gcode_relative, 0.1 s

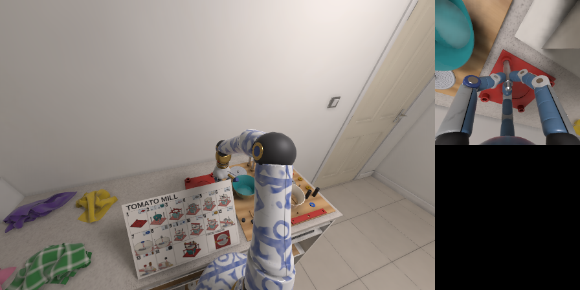R 520 -45 986, 1 5 -100, 2 100 5, 9, tips 0 -12 144, 11 5 145, -11 6 145. Base. Camera 23 125 1620, 78 -24 -57, -30 -96 0

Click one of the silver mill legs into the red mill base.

G91 G1 X0.0 Y0.0 Z0.0 A0.0 B0.0 C0.0 S9.0
M100 (thumb) 0.0 -2.3 0.1
M100 (index) 2.2 0.1 0.2
M100 (middle) -2.1 0.1 0.2
